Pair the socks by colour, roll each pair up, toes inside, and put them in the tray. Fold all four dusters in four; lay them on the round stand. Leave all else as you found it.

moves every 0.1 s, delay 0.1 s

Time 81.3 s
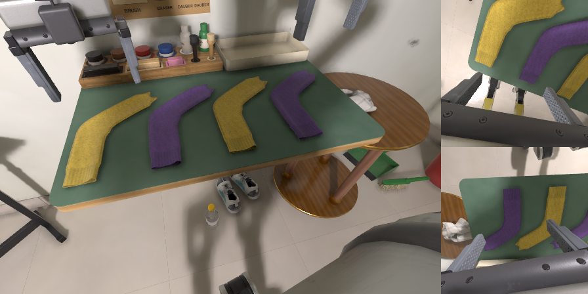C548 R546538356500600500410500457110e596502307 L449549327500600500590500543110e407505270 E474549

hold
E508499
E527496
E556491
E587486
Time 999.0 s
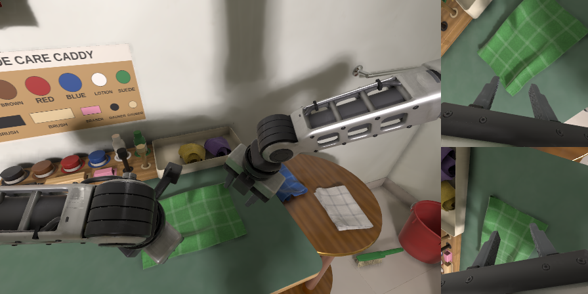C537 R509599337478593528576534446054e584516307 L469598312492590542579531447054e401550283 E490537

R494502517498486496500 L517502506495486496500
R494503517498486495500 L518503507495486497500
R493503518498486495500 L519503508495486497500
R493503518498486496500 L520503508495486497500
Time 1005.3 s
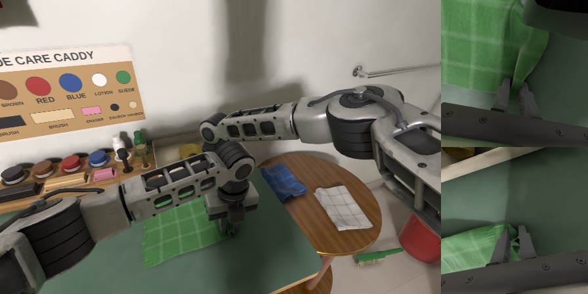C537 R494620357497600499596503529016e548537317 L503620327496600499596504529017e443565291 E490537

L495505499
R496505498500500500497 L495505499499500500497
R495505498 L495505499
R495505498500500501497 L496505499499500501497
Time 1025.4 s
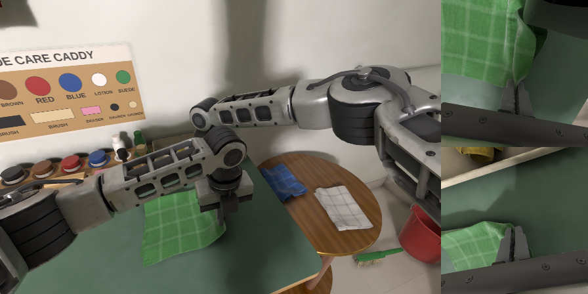C537 R491610356499600500596501528005e547531316 L500610326500600499596501529004e437562292 E490537

hold
L500500500
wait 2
R500495500 L499495499500501500500
R499488500501501500500 L497488499500502500500
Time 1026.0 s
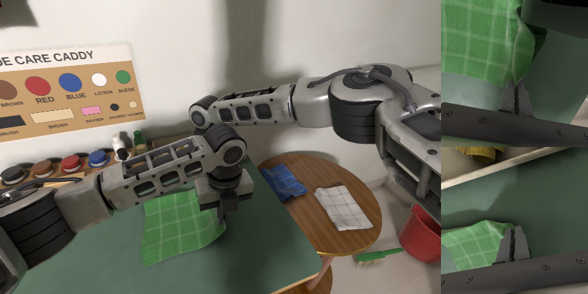C537 R491609355499600499596501528005e547530316 L500609326500600499596501528004e437561292 E490537

R499481499501503500500 L495481498500503501500
R499477499500504501500 L494477497500503501500
R499473499499504502500 L494474497500504501500e492478507
R499472499499504501500 L494472497500504501500e491469509
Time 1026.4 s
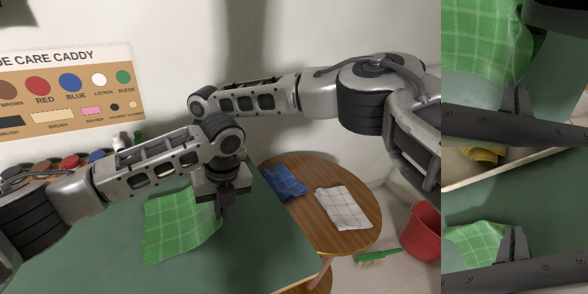C537 R490602355499600500597501525005e548526316 L498602325499600500597501525004e435559293 E490537

R499472498500504501500 L493472497500505502500e492469507
R499471498500505502500 L494472497499505502500e494471505
R500472498500506502500 L496473498499506502500e496471504
R501474498499507501500 L498474499500508502500e497469503
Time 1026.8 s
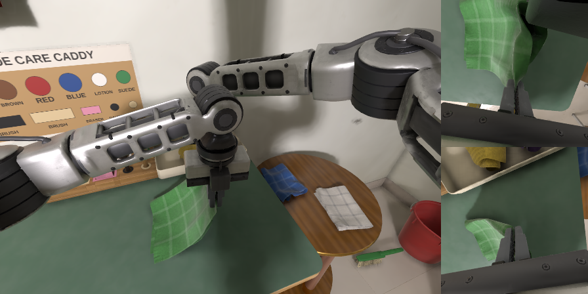C537 R490589355496600500598504518005e551520315 L495589324496600500598504518004e432545296 E490537

R503476498500509502500 L499476500501510502500e499471502
R506478499500511502500 L499478500501511502500e501477502
R508480499500512502500 L500479500501511502500e501481500
R510480499500512502500 L501480500501511502500e503478500
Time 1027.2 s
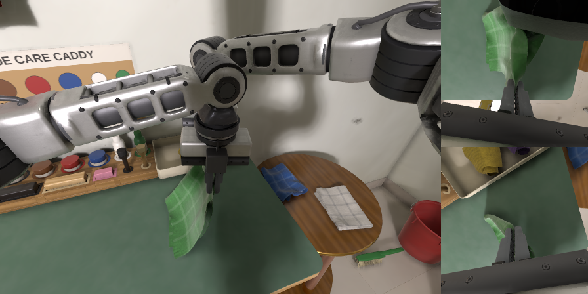C537 R492578354493600501600506505005e555514314 L495579324493600501600506504004e431533297 E490537

R513481499500511502500 L501481500501512502500e502480499
R514482499500511502500 L501482500501512502500e503484499
R515484499500512501500 L501484500501511502500e501484498
R516485498500512501500 L501484500501511501500e502481498
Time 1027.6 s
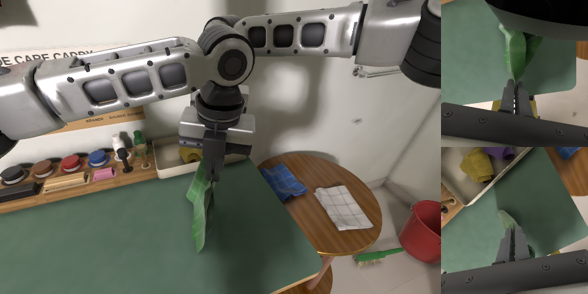C537 R497569353490599502598510485005e563508311 L495569323491599505598510485004e433523297 E490537

R517487498500512502500 L501487499501512502500e502485498
R518489498500512502500 L501489500501512502500e501490498
R517492498500511502500 L502492499501511502500
R516494497500511502500e518493492 L502494500501511501500
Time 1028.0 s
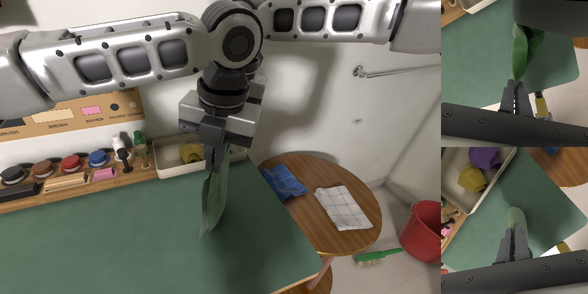C537 R504564352489599504595512470005e570506309 L495564323490599508595512470004e433519296 E490537

R517495496501512501500 L503496500501512501500
R518496495501512501500 L504497500501512501500
R520498495501511501500 L507497499502511501500
R521498495501511501500 L509497500502511500500
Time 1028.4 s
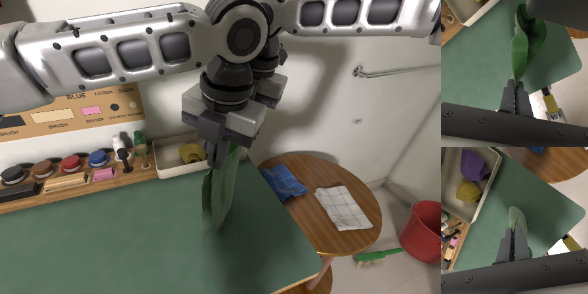C537 R511562351487599508587515454005e578503305 L497563323490599511588514454004e434518296 E490537

R522498493500512501500 L511498500502512500500
R523498492500512501500 L513498500501512500500
R524498492501511500500e521497486 L514498499501511500500
R523498491501511500500e520496485 L514498499502511501500
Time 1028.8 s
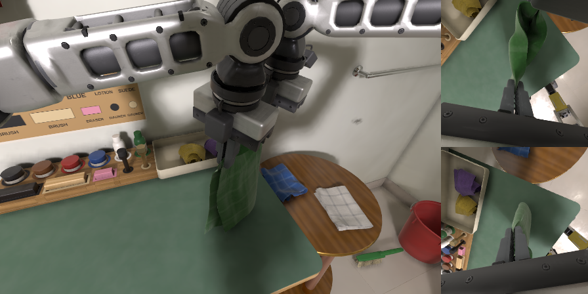C537 R521561348487599511578517439005e587503301 L501561323492598515578516440004e437517296 E490537

R523498490501512501500e521499484 L514498499502512501500
R524499490500512501500 L515499500501512500500
R523499490500512501500 L516499500501512500500
R521499489501512501500 L514499500502511500500
